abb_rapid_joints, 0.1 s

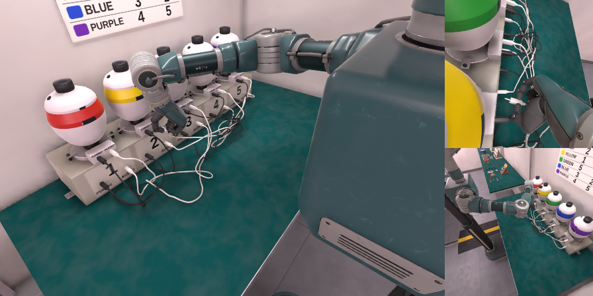R joints 78 24 -84 84 -111 102 -2, 593 -58 114, 33 29 -90, -39 -83 -41, 1, tips 19 35 106, 22 56 108, 7 45 62, -10 43 55, -22 42 51. Torso joints 703. Base. Camera 63 287 538, 51 -59 -62, -77 -64 -3
MoveAbsJ [77.7,23.9,-84.0,83.6,-110.8,101.9,-1.6], vmax, fine, tool0;
g_MoveTo 0.5;
Set_thumb [18.6,35.0,105.8];
Set_index [22.3,55.6,108.2];
Set_middle [6.7,45.4,62.3];
Set_ring [-9.8,42.9,55.2];
Set_little [-21.8,42.1,50.9];
Set_torso [702.8];
Set_base [0.0,0.0,0.0];

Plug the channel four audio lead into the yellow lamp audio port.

MoveAbsJ [78.9,22.8,-84.7,79.9,-106.3,102.6,-1.2], vmax, fine, tool0;
g_MoveTo 0.0;
Set_thumb [20.4,46.7,99.5];
Set_index [20.8,44.6,101.0];
Set_middle [6.7,45.4,61.7];
Set_ring [-10.0,43.2,55.5];
Set_little [-21.3,42.1,50.3];
Set_base [0.2,0.1,0.0];
